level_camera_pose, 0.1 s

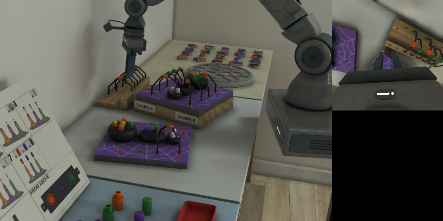R -102 478 1575, -8 100 -3, -26 1 97, 24. Base. Camera 1419, 2 36 93, 100 -5 0
R474620644492600497474501597024 B500500500

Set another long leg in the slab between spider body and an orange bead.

R470619656491600501503500600024
